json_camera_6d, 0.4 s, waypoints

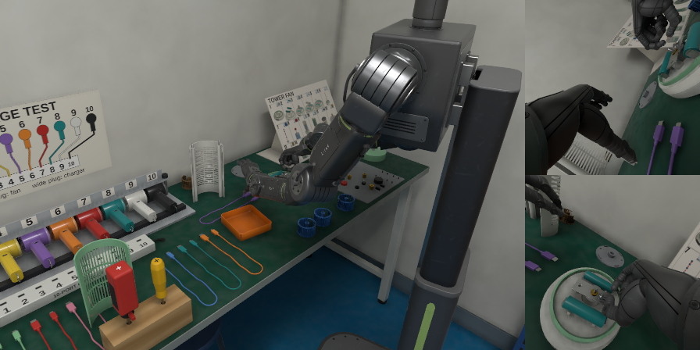R 91 -16 1539, -23 91 34, -70 -40 59, 3, tips 15 28 90, 15 51 91, 5 36 61, -8 34 54, -18 33 48. L -60 12 1432, -44 35 83, -1 92 -40, 81, tips 13 10 103, 18 -89 104, 3 -90 105, -11 -90 102, -24 -88 86. Base. Camera 1582, 2 -88 -48
{"right": {"position": [0.091, -0.016, 1.539], "rotation": [-0.678, 0.104, -0.728, -0.699, -0.397, 0.595], "gripper": 0.003, "thumb": [0.015, 0.028, 0.090], "index": [0.015, 0.051, 0.091], "middle": [0.005, 0.036, 0.061], "ring": [-0.008, 0.034, 0.054], "little": [-0.018, 0.033, 0.048]}, "left": {"position": [-0.060, 0.012, 1.432], "rotation": [0.898, 0.183, 0.400, -0.011, 0.918, -0.397], "gripper": 0.081, "thumb": [0.013, 0.010, 0.103], "index": [0.018, -0.089, 0.104], "middle": [0.003, -0.090, 0.105], "ring": [-0.011, -0.090, 0.102], "little": [-0.024, -0.088, 0.086]}, "base": [0.000, 0.000, 0.000]}

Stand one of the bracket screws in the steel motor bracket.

{"right": {"position": [0.089, -0.016, 1.537], "rotation": [-0.656, 0.590, -0.471, -0.740, -0.383, 0.553], "gripper": 0.004, "thumb": [0.015, 0.027, 0.090], "index": [0.015, 0.051, 0.091], "middle": [0.005, 0.037, 0.062], "ring": [-0.008, 0.034, 0.055], "little": [-0.017, 0.033, 0.049]}, "left": {"position": [-0.060, 0.012, 1.432], "rotation": [0.898, 0.183, 0.400, -0.008, 0.916, -0.402], "gripper": 0.081, "thumb": [0.013, 0.010, 0.103], "index": [0.018, -0.089, 0.104], "middle": [0.003, -0.090, 0.105], "ring": [-0.011, -0.090, 0.102], "little": [-0.024, -0.088, 0.086]}, "base": [0.000, 0.000, -0.001]}
